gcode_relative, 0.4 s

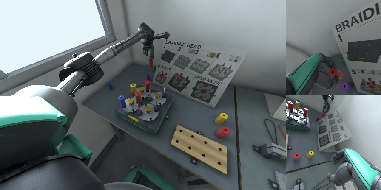R 537 -259 220, -1 0 -100, 70 71 -1, 37, tips 15 21 124, 24 73 125, 6 73 125, -10 40 66, -21 39 59. L 712 346 155, 0 1 -100, -91 -42 0, 23, tips 15 -28 124, 23 -65 125, 6 -66 125, -9 -40 58, -21 -40 53. Base. Head 31 38. Camera 141 44 467, 57 41 -71, 51 -86 -8

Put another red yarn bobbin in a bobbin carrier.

T1 G91 G1 X0.0 Y0.0 Z0.0 A0.0 B0.0 C0.0 S37.3
T2 G91 G1 X-69.6 Y-34.4 Z37.1 A0.1 B-0.2 C-6.1 S8.2
T2 M100 (thumb) 0.0 1.0 1.0
T2 M100 (index) 0.4 -0.3 1.0
T2 M100 (middle) 0.3 -0.2 1.1
T2 M100 (ring) -0.9 -0.7 -0.3
T2 M100 (little) -0.2 -0.3 -1.2
